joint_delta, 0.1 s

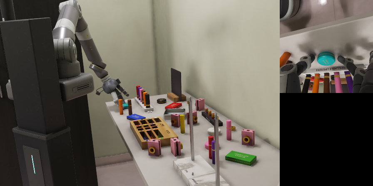R joints -39 58 -13 98 -43 32 22, 617 162 25, 26 -37 -89, 83 55 2, 69, tips 0 -48 176, 30 124 157, 0 45 178, -30 125 157. Torso joints 824. Base. Camera -909 -1161 593, 77 59 -24, 59 -80 -8

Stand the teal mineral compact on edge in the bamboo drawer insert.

R500501499500500497502478t500512500i500499501m500488500r500500500 B500500500
